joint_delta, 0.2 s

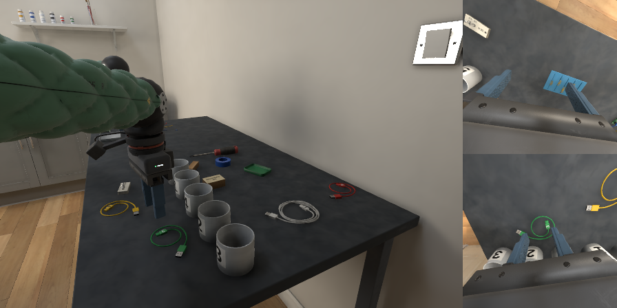R joints 127 58 -125 115 105 -79 48, 688 -329 88, -1 0 -100, -4 100 0, 46. L joints 98 43 -85 107 -82 98 -115, 740 153 137, 0 0 -100, 0 100 0, 110. Torso joints 465. Base. Camera 574 -786 360, 52 78 -34, 83 -56 -1

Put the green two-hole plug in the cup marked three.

R453482525489479517512500 L500500500501500500501500 B500500500
